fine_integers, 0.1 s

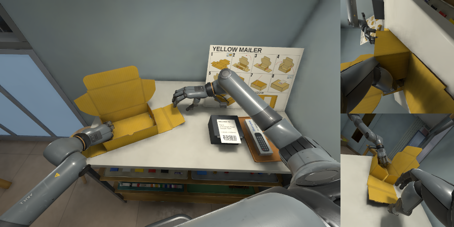R 571 -218 66, 15 45 -88, 27 84 48, 55, tips 17 11 123, 27 83 124, 6 83 124, -16 83 121. L 568 150 22, 78 6 -62, -9 100 -2, 0, tips 16 -40 123, 24 -53 125, 6 -53 124, -13 -54 120. Base. Head -17 50. Camera 120 -23 592, 62 -19 -77, -29 -96 0
57073,-21810,6594,4607,29354,7424,5544,1714,1100,12337,2683,8272,12442,560,8316,12426,-1584,8326,12116,56826,14985,2224,-1052,22381,287,0,1564,-3978,12275,2405,-5346,12467,560,-5270,12368,-1324,-5420,11966,0,0,0,-2952,8740

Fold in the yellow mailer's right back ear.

57475,-21552,6009,4548,29368,7487,5567,1720,1074,12338,2671,8278,12438,560,8357,12435,-1609,8303,12114,57015,15142,1471,-1017,22311,294,0,2075,-6747,10983,2301,-3598,11648,560,-4497,12011,-1316,-5403,11957,2,0,-5,-2937,8732
